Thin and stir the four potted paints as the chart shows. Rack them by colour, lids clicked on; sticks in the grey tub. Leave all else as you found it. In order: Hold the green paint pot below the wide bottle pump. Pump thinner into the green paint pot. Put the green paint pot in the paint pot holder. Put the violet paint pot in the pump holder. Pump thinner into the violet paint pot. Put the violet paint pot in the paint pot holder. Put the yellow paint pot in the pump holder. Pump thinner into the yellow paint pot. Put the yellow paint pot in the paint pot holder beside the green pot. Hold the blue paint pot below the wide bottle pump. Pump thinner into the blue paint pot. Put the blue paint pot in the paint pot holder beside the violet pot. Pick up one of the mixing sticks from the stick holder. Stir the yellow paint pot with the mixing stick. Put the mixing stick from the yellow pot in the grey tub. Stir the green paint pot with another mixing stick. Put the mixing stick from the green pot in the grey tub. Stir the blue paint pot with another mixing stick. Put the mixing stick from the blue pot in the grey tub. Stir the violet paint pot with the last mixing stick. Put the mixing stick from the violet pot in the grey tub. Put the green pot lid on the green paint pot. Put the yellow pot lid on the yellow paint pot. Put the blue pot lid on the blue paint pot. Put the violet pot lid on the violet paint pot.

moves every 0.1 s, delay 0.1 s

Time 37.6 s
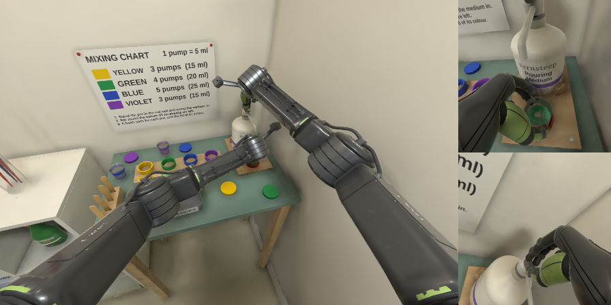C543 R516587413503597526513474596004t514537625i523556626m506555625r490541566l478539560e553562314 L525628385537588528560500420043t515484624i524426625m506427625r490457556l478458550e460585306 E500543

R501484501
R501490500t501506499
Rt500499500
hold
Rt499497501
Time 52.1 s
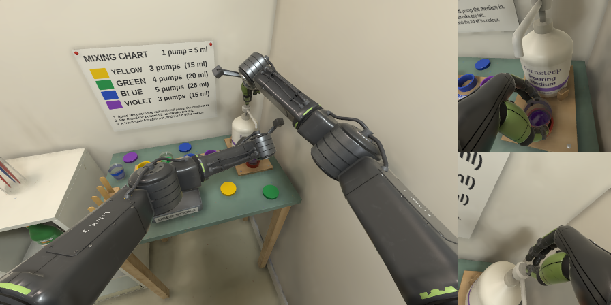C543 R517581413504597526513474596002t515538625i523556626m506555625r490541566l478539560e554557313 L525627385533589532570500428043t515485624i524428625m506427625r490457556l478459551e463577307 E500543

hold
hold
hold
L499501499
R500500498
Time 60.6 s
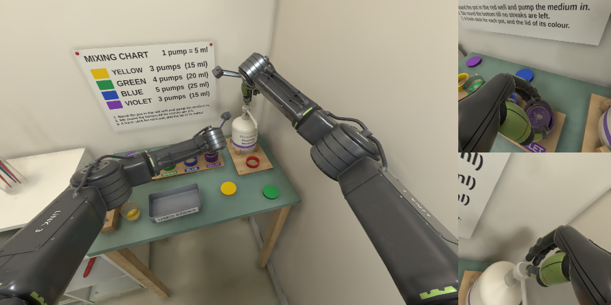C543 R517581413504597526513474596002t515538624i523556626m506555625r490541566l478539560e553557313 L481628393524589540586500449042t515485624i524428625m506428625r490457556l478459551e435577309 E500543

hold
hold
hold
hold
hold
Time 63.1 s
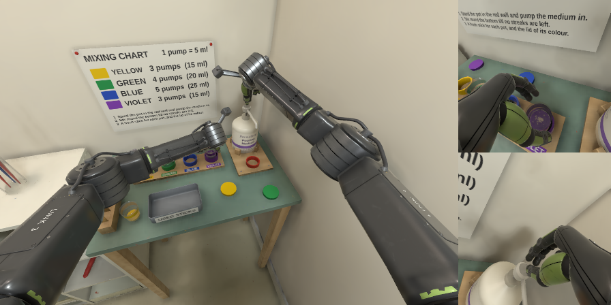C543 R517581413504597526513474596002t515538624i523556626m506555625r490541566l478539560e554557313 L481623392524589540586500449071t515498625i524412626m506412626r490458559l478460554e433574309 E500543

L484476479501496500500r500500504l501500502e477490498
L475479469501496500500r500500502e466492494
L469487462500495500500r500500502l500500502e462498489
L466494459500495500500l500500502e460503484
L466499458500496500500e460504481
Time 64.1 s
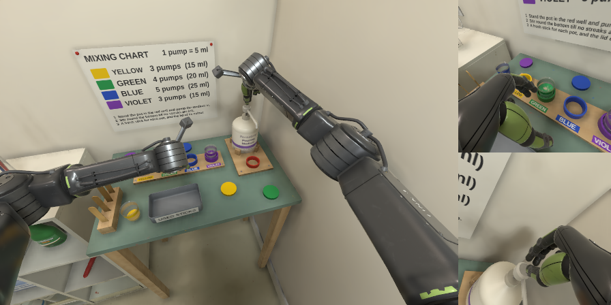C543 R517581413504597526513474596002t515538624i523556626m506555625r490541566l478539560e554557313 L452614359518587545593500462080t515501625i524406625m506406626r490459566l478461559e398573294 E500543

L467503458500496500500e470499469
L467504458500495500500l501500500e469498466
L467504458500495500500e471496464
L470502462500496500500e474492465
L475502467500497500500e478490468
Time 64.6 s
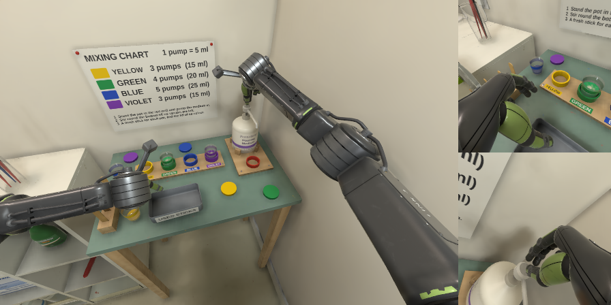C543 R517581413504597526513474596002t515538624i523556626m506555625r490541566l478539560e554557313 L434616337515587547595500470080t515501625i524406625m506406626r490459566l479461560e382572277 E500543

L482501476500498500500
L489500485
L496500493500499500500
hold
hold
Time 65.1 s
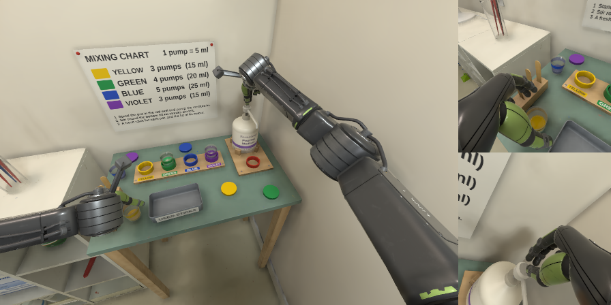C543 R517582413504597526513474596002t515538624i523556626m506555625r490541566l478539560e554557314 L425617327514587548596500473080t515501625i524406625m506406626r490459566l479461560e375568265 E500543

hold
hold
hold
hold
L502499499
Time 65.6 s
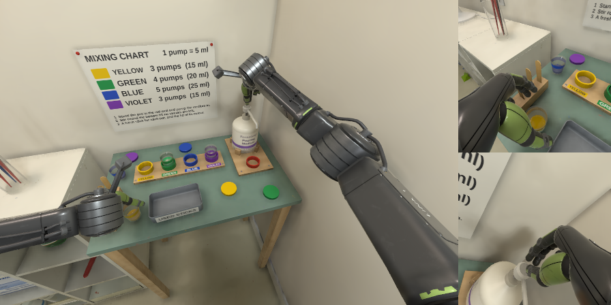C543 R517582413504597526513474596002t515538624i523556626m506555625r490541566l478539560e554557313 L425618327514587548596500473080t515501625i524406625m506406626r490459566l479461560e375568265 E500543

hold
hold
hold
L500504499t500497500i500505500m500505500
L499509499
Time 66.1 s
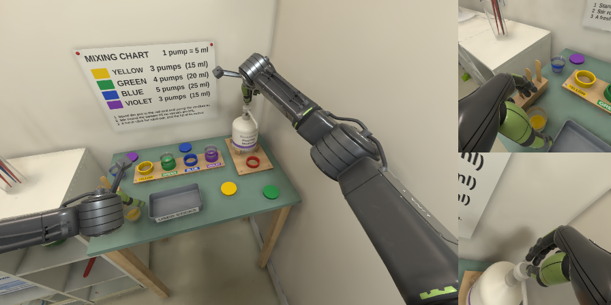C543 R517582413504597526513474596002t515538624i523556626m506555625r490541566l478539560e554557313 L425618327514587548596500473080t515501625i524406625m506406626r490459566l479461560e375568266 E500543

L498514499t500497500i500505500m501505500
L497516498t500497500i500505500m501505500
L497516498i500505500m500505500
L497515498t500497500i500505500m500505500
L498513498i500505500m500505500
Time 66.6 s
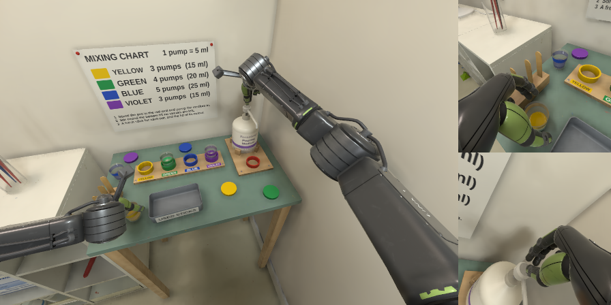C543 R517582413504597526513474596002t515538624i523556626m506555625r490541566l478539560e554557313 L424625327514587548596500473067t515496625i524415625m507414626r490459566l479461560e375571264 E500543

L499510498t500497500i500505500m500505500
L500506499i500505500m500505500
L500503499t500497500i500505500m500505500
Lt500497500i500505500m500506500
Lt500497500i500505500m500506500
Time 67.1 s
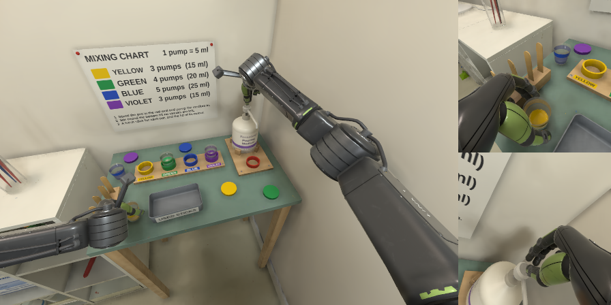C543 R517582413504597526513474596002t515538624i523556626m506555625r490541566l478539560e554557313 L423631326514587548596500473056t515493625i524422625m506422626r490459566l479461560e375572263 E500543

Lt500497500i500505500m500506500
L501499499t500496500i500505500m500506500
Lt500496500i500505500m500506500
Lt500500499i500505500m500501500
L501498499t500496500i499501500m500502499
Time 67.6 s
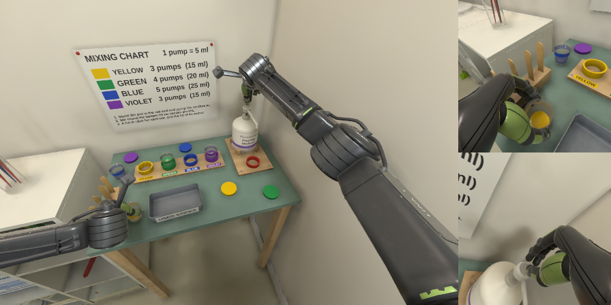C543 R517582413504597526513474596002t515538624i523556626m506555625r490541566l478539560e554557313 L422631326514587548596500473045t515490625i524429626m506430626r490459566l479461560e375572263 E500543

L501494499t500490499i499502499m500504498r500500498l500499498
L501490499t501485499i499504499m500506498r500500497l500500497
L501486499500501501500r500500497
L501482500500502501500t500486499i499507499m500508498r500500497l501500497
L503471502500504500500r500500497
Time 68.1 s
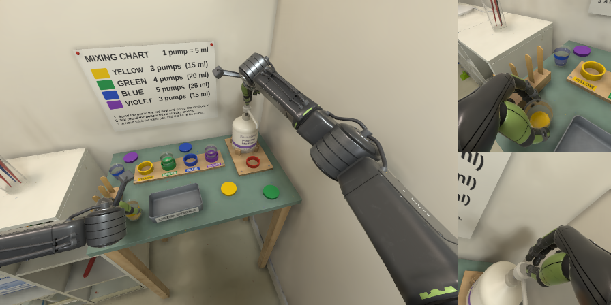C543 R517582413504597526513474596002t515538624i523556626m506555625r490541566l478539560e554557313 L422628326513587548596500473044t515489624i524430626m507430626r490459563l479461557e374571263 E500543

L507460505500505500500r500500497l501499498e497484502
L514455511500507500500r500500497l500500498e502484511
L521456519499509500500
L530467528499509500500t501486499r500499497l500500498
L536480534500509501500
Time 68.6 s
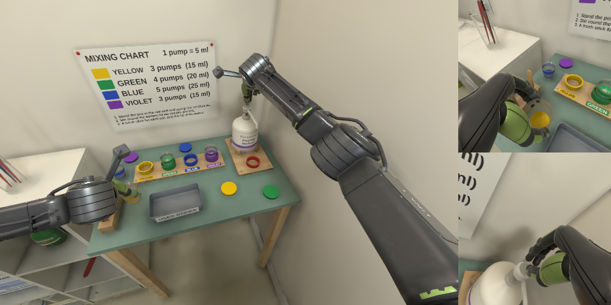C543 R517582413504597526513474596002t515538624i523556626m506555625r490541566l478539560e554557314 L428608332518587545593500462043t515489624i524430626m507431626r490460559l479461554e374564267 E500543

L540493537500508501500
L541501537500507500500r499499498l500499499e531507540
L541507535500506500500e532508536
L542509534500506500500e535508534
L544510531500506500500m499507498r500499499l500499499e536507531
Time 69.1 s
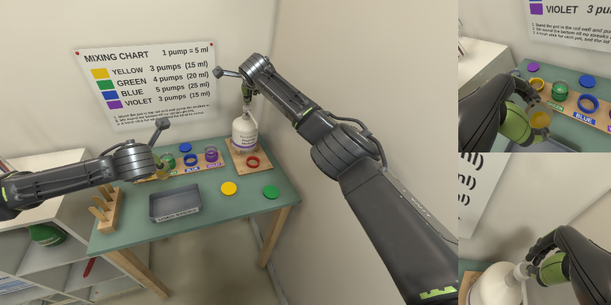C543 R517582413504597526513474596002t515538624i523556626m506555625r490541566l478539560e554557313 L448605351524588541586500450043t515489624i524430626m507431626r490458556l479459551e389568287 E500543

L545509530501507500500e538507528
L547510528501506500500e539508525
L548511525500506500500e541507523
L549511522500506500500e542506520
L550511521500506500500e544505518
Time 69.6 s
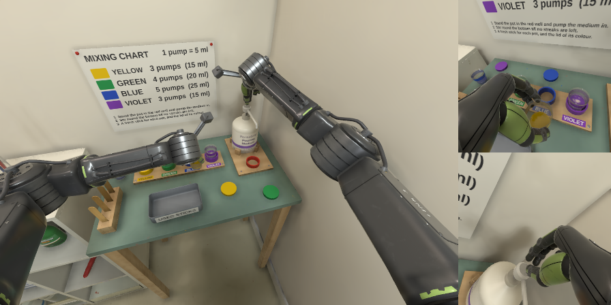C543 R517582413504597526513474596002t515538624i523556626m506555625r490541566l478539560e554557313 L473611366528588537580500440043t515489624i523430626m506431626r490457556l478458551e409571302 E500543

L551512518500506500500e545505515
L551511516501506500500e546505512
L547510514501506500500e544504509
L542509513500505500500
L530507509500504500500
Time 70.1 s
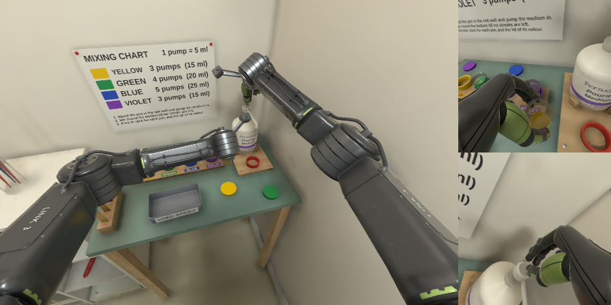C543 R517581413504597526513474596002t515538624i523556626m506555625r490541566l478539560e554557313 L499617376532589533573500431043t515489624i523430626m506431626r490457556l478458551e433573309 E500543

L519504505
L507502502501501500500
hold
hold
hold
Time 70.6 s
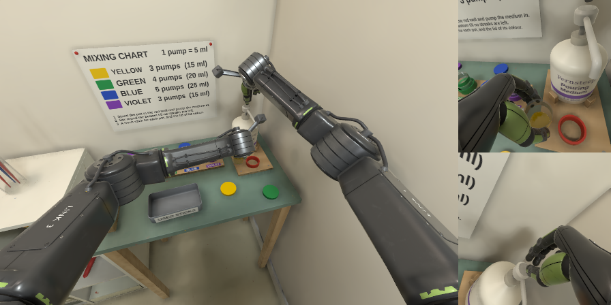C543 R517581413504597526513474596002t515538624i523556626m506555625r490541566l478539560e553557313 L509620379533589532570500428043t515489624i523430626m506431626r490457556l478458551e442574310 E500543

hold
hold
hold
hold
L499499498
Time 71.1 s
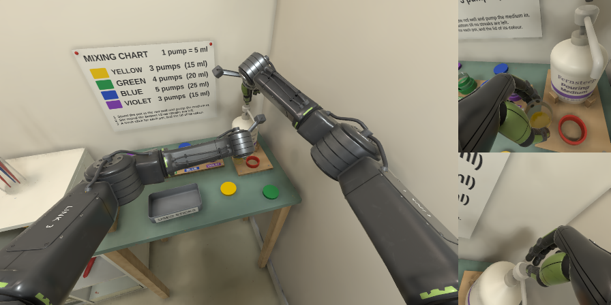C543 R517581413504597526513474596002t515538624i523556626m506555625r490541566l478539560e554557313 L509620379533589532570500428043t515489624i523430626m506431626r490457556l478458551e442574310 E500543

hold
hold
hold
L505499501
L512499504
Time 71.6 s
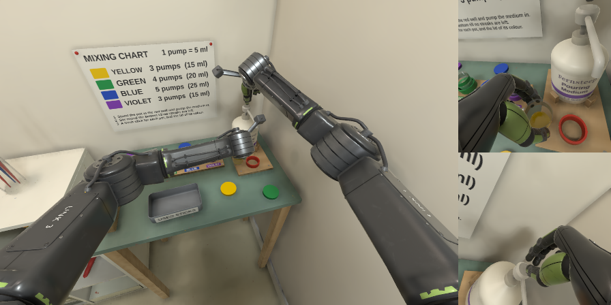C543 R517581413504597526513474596002t515538624i523556626m506555625r490541566l478539560e554557313 L509620379533589532570500428043t515489624i523430626m506431626r490457556l478458551e442574310 E500543

L523500507
L531501510
L531501510
L524501507
L513505503e522498497
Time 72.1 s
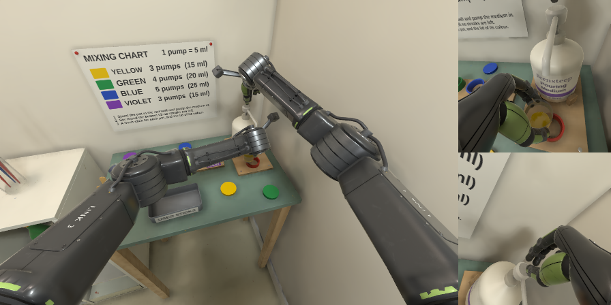C543 R517581413504597526513474596002t515538624i523556626m506555625r490541566l478539560e553557313 L521621384533589532570500428043t515489624i523430626m506431626r490457556l478458551e456573309 E500543

L504509500
L498511500t500486499
L498512499
L499508499
L500504498
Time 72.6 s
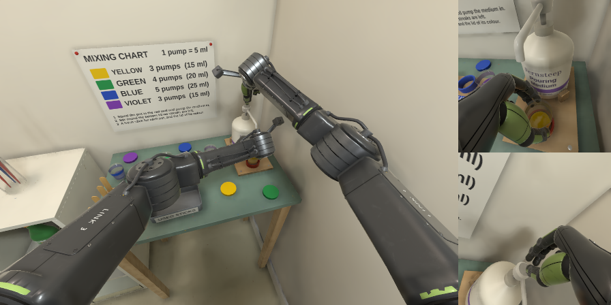C543 R517581413504597526513474596002t515538624i523556626m506555625r490541566l478539560e554557313 L524626385533589532570500428043t515489625i523430626m506431626r490457556l478458551e462575308 E500543

L500501498
L499500498
hold
hold
hold
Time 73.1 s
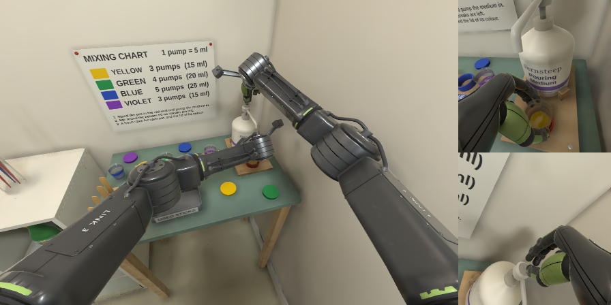C543 R517581413504597526513474596002t515538624i523556626m506555625r490541566l478539560e553557313 L524628385533589532570500428043t515489625i523430626m506431626r490457556l478458551e462576308 E500543

hold
R500509498
R500519498
R500523498
R500523498
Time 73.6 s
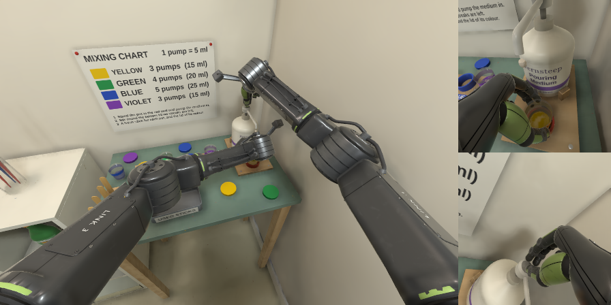C543 R517585413504597526513474596002t515539624i523556626m506555625r490541566l478539560e554560313 L524628385533589532570500428043t515489625i523430626m506431626r490457556l478458551e462576308 E500543

R501518499
R501510500t501497502
R501499501t501494503
R501489501
R501484500t501493502
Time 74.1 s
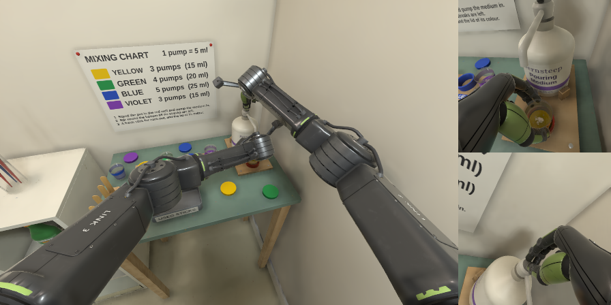C543 R516588413503596526513474596000t514542623i523556626m506555625r490541566l478539560e554561314 L524628386533589532570500428043t515489625i523430626m506431626r490457556l478458551e463576309 E500543

R500484499t501494502
R499498498t501495501
R499512497t500499500
R500521497t499502499
R501523498
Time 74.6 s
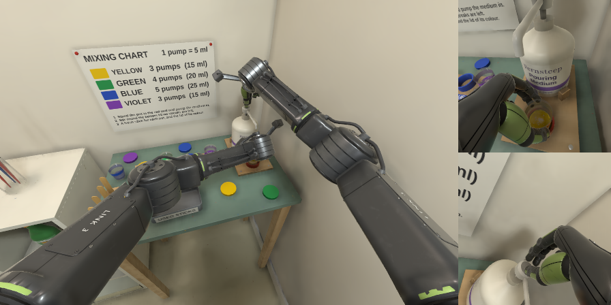C543 R516585413503597526513474596004t516536625i523556626m506555625r490541566l478539560e554560313 L524628385533589532570500428043t515489625i523430626m506431626r490457556l478458551e462576308 E500543

R501518500
R501511501t500499500
R502500501t500496501
R502489501t500495502
R501483500t500494502
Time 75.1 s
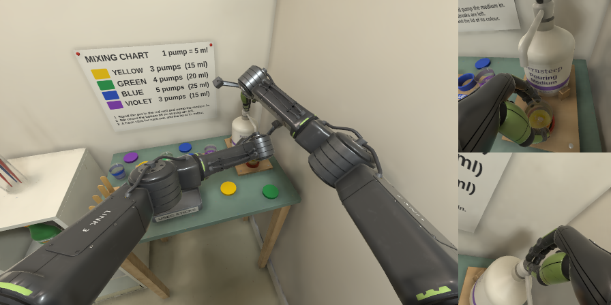C543 R516588413503596526513474596000t515543623i523556626m506555625r490541566l478539560e554562314 L524628386533589532570500428043t515489625i523430626m506431626r490457556l478458551e463576309 E500543

R500484499t499494502
R500497498t499495501
R500512497t499499500
R500521498t500502500e502509498
R500523499t500501500
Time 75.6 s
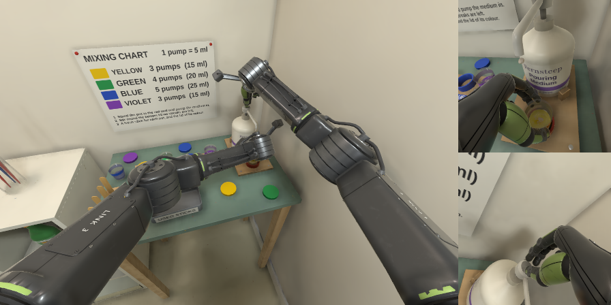C543 R517585413503597526513474596003t515537625i523556626m506555625r490541566l478539560e554560313 L524628385533589532570500428043t515489625i523430626m506431626r490457556l478458551e462576308 E500543

R501518500
R501511500
R502500501
R502489501t500494502
R501483500t500493502
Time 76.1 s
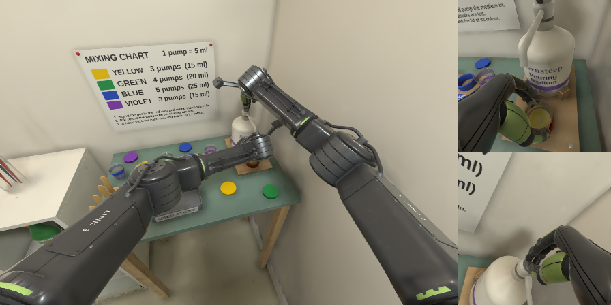C543 R516588413503596526513474596000t515542623i523556626m506555625r490541566l478539560e554561314 L524628386533589532570500428043t515489625i523430626m506431626r490457556l478458551e463576309 E500543

R501482499
R500487498t500494501
Rt500499500
Rt500502500
hold
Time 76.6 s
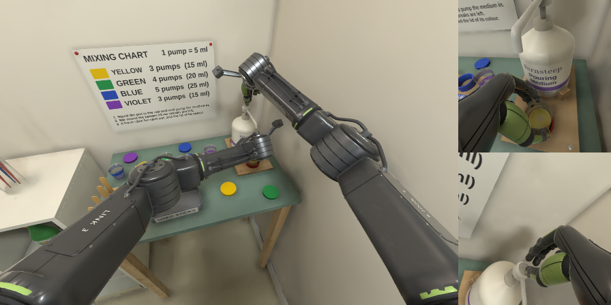C543 R517582413504597525513474596005t515535625i523556626m506555625r490541566l478539560e553558313 L524628385533589532570500428043t515489625i523430626m506431626r490457556l478458551e462576308 E500543

hold
Rt500501499
L500496499
L500492499
L499487498
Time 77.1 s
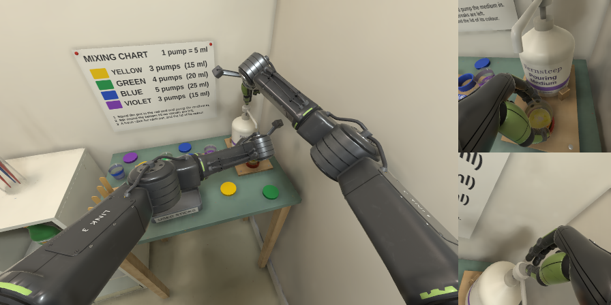C543 R517581413504597526513474596002t515538624i523556626m506555625r490541566l478539560e553558313 L524627385533589532570500428043t515489625i523430626m506431626r490457556l478458551e462576308 E500543

L499484498
L496483498
L492485497
L482488493
L470488488e462497505
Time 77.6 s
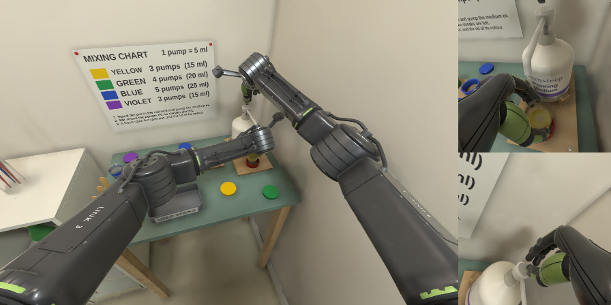C543 R517581413504597526513474596002t515538624i523556626m506555625r490541566l478539560e553558313 L523620384532589532570500428043t515489625i523430626m506431626r490457556l478458551e459573309 E500543

L457487485e450497504
L450487483e444497500
L447488482e444497496
L446488482e446497492
L446489483e446497487
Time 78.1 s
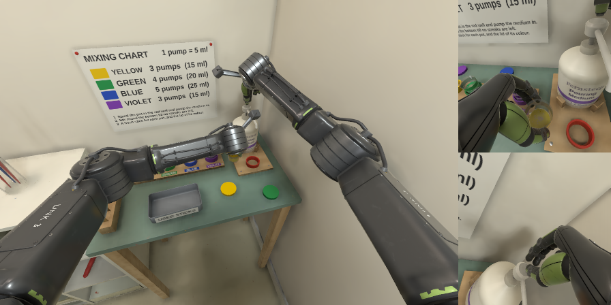C543 R517581413504597526513474596002t515538624i523556626m506555625r490541566l478539560e554558313 L501614377533589533570501429043t515489625i523430626m506431626r490457556l478458551e433572310 E500543

L446489485e449496484
L446489488e451494481
L446489491e454491479
L446489495
L446489497
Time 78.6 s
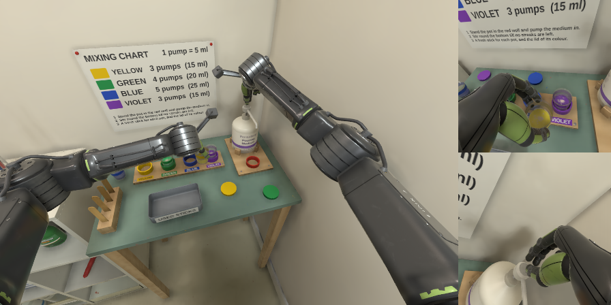C543 R517581413504597526513474596002t515538624i523556626m506555625r490541566l478539560e554558313 L472609371533589533570500429043t515489625i523430626m506431626r490457556l478458551e406568301 E500543

L445490499
L445489501500500500500e467491472
L446491504e471489473
L446493505e476490475
L447500505
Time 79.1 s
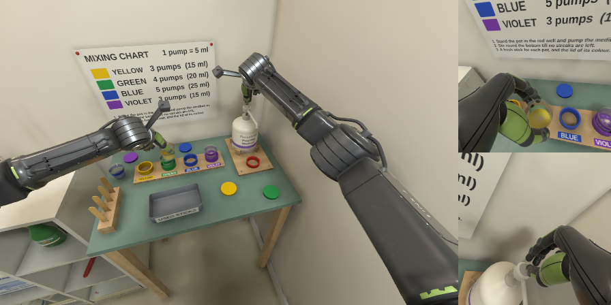C543 R517581413504597526513474596002t515538624i523556626m506555625r490541566l478539560e554558313 L443604372533589532570500428043t515489625i523430626m506431626r490457556l478458551e387564286 E500543

L449508505
L457520504
L470531503
L483532502
L493523500501499500500
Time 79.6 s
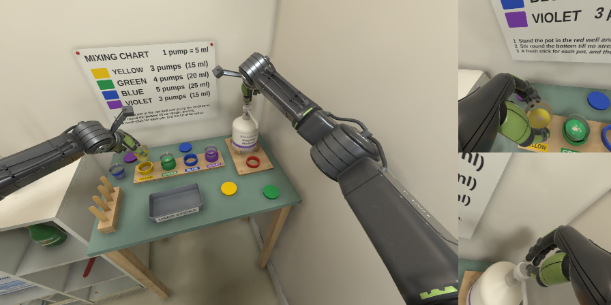C543 R517581413504597526513474596002t515538624i523556626m506555625r490541566l478539560e554558313 L419613375533589532570500428043t515489625i523430626m506431626r490457556l478458551e379565275 E500543

L499512499
hold
hold
hold
hold
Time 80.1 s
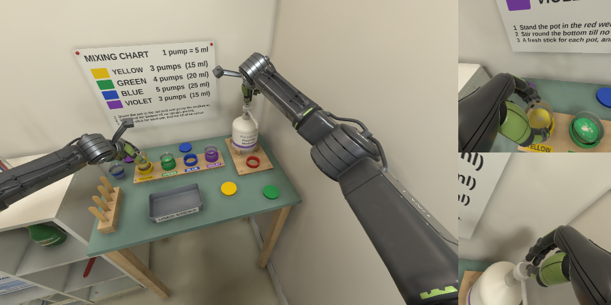C543 R517581413504597526513474596002t515538624i523556626m506555625r490541566l478539560e554558313 L416620375533589533570500429043t515489625i523430626m506431626r490457556l478458551e379567274 E500543

hold
L503498499
hold
hold
hold
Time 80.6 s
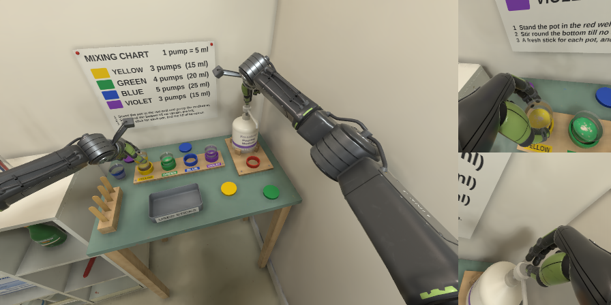C543 R517581413504597526513474596002t515538624i523556626m506555625r490541566l478539560e554558313 L417620375533589533570500429043t515489625i523430626m506431626r490457556l478458551e379567275 E500543

hold
hold
L500501501
L499505502
L499510502
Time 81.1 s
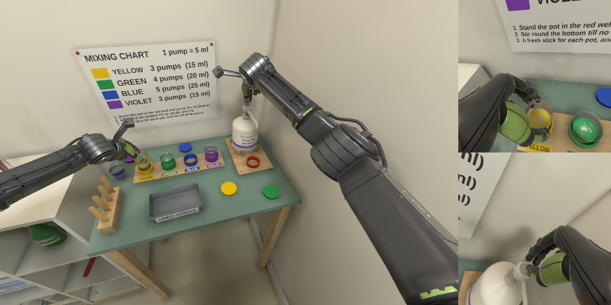C543 R517581413504597526513474596002t515538624i523556626m506555625r490541566l478539560e554558313 L417620375533589533570500429043t515489625i523430626m506431626r490457556l478458551e380567275 E500543

L499513502e503502504
L500513501
L501510500
L501507499
L500504499
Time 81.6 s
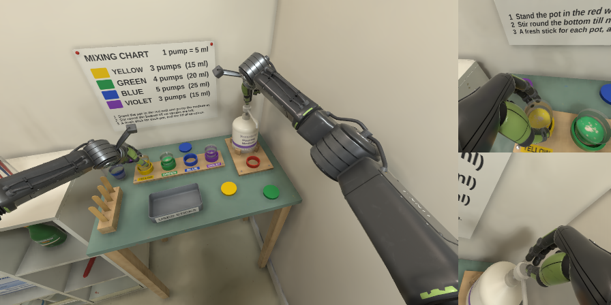C543 R517581413504597526513474596002t515538624i523556626m506555625r490541566l478539560e554558313 L416627377533589532570500429043t515489625i523430626m506431626r490457556l478458551e381569276 E500543

hold
hold
hold
hold
hold
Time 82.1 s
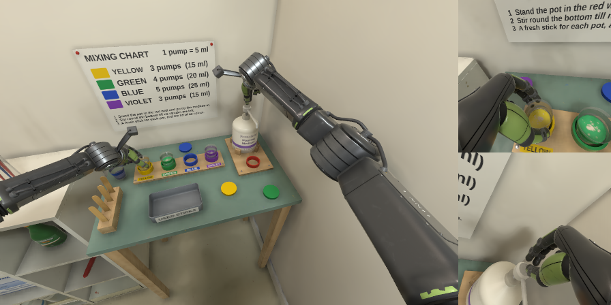C543 R517581413504597526513474596002t515538624i523556626m506555625r490541566l478539560e554558313 L416628377533589532570500429043t515489625i523431626m506431626r490457556l478458551e381570276 E500543

hold
hold
hold
hold
hold
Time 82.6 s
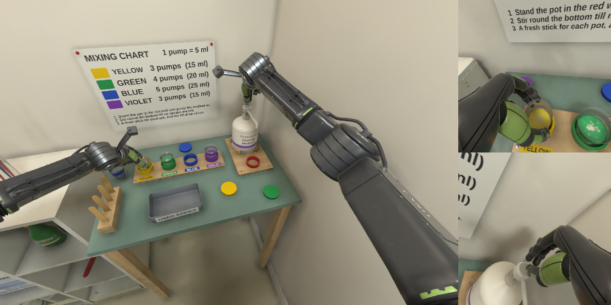C543 R517581413504597526513474596002t515538624i523556626m506555625r490541566l478539560e554558313 L416628377533589532570500429043t515489625i523431626m506431626r490457556l478458551e381570276 E500543

L501498499t500490499i500505499m500505498
L501497499t500497500i500501500m500501500
L501495499t500501500i500499500m500499500
L501493499t500503500i500496500m500496500
L501489498t500505500i500493500m500493500
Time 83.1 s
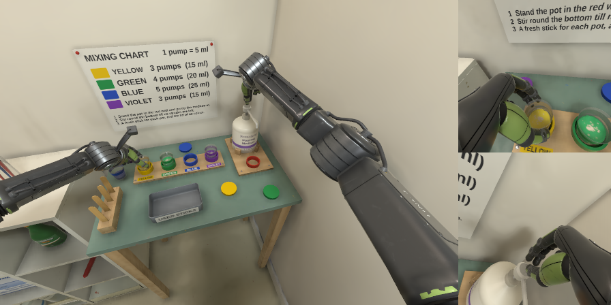C543 R517581413504597526513474596002t515538624i523556626m506555625r490541566l478539560e554558313 L416628377533589532570500429045t515490625i524430626m506430626r490457556l478458551e381569276 E500543

L501484498t500516499i500478499m500477499r500503503l500501501
L500482498500501500500i500479499m500478499r500502506l501502505
L497481497t500508499i500486499m500485499r500501504l500501504
L483480492501500499500t500498500r500500507l501501506
L468479487502500498500t500495500
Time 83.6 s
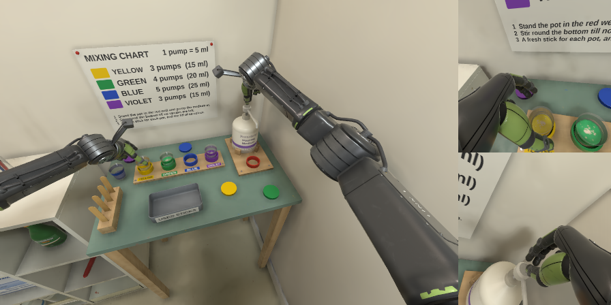C543 R517581413504597526513474596002t515538624i523556626m506555625r490541566l478539560e554558313 L415620376533589532570500428084t515506624i524407625m506406625r490460560l478460554e379567275 E500543

L458487483502500498500l501501504
L457497483502500499500l500500502
L466503487501500499500r500500501
L480503492
L492501496
